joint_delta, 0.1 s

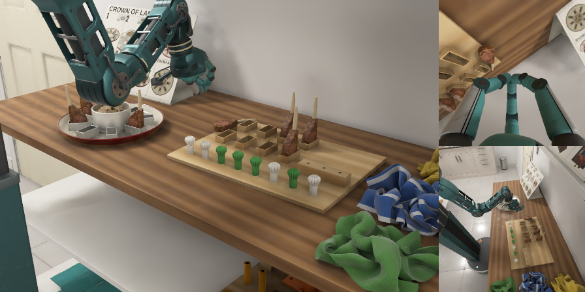R joints -11 17 105 -9 -111 -21, 571 92 1011, 71 22 -67, 55 43 72, 1, tips 0 -10 153, 6 4 152, -8 5 153. Torso joints 793. Base. Camera -402 -833 1415, 68 61 -40, 66 -75 -1

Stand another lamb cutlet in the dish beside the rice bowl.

R498512470530502618562t500467500i530517500m470518499 B500500500
